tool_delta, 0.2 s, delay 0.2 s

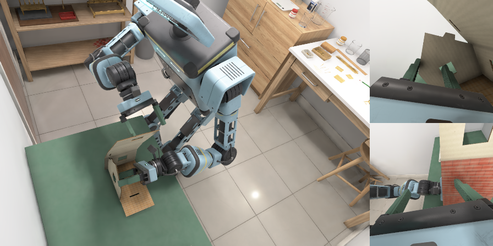R 36 721 511, 57 55 -61, -73 0 -68, 110. L -42 865 382, -89 -6 -46, -36 71 61, 54. Base. Camera 1759, 17 78 60, 98 -22 0

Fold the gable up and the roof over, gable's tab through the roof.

R504513555500500500500 L500500498502502500489 B500500500
